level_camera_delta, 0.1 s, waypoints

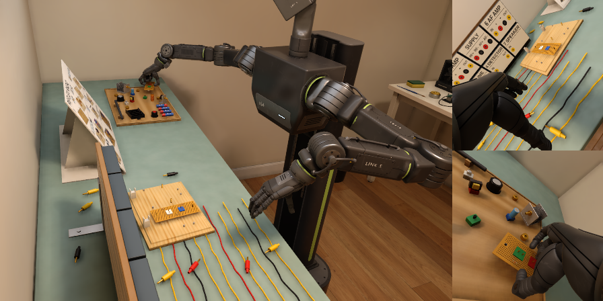R -331 645 1776, 0 100 0, -100 0 -6, 25, tips 13 14 91, 13 65 91, 5 37 56, -8 34 51, -18 33 46. L 157 563 734, 0 100 0, 100 0 10, 81, tips 13 10 103, 18 -89 104, 3 -90 105, -11 -90 102, -24 -88 86. Base. Camera 679, 4 48 88, 100 -8 0

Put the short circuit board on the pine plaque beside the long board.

R500495500500500500485t500506499i501495499m500500499r500500498l500501498 L500500500500499500500 B500500500
